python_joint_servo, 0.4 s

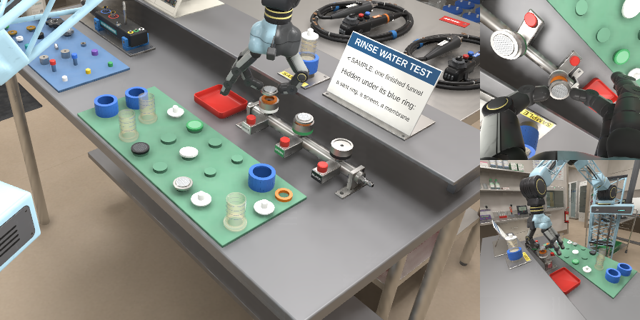R joints 28 56 24 75 -23 55 -103, 849 -195 964, -1 3 -100, -23 97 3, 33, tips 0 -30 158, 30 100 173, 0 27 160, -30 100 174. Torso joints 597. Camera -231 -595 1626, 73 32 -60, 42 -91 4
arm.servo_j([0.492, 0.984, 0.423, 1.303, -0.401, 0.952, -1.802])
arm.gripper.move(0.033)
arm.move_thumb(0.000, -0.030, 0.158)
arm.move_index(0.030, 0.100, 0.173)
arm.move_middle(0.000, 0.027, 0.160)
arm.move_ring(-0.030, 0.100, 0.174)
torso.move(0.597)

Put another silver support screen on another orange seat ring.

arm.servo_j([0.492, 0.989, 0.420, 1.306, -0.404, 0.940, -1.800])
arm.gripper.move(0.018)
arm.move_thumb(0.000, -0.026, 0.157)
arm.move_middle(0.000, 0.020, 0.158)
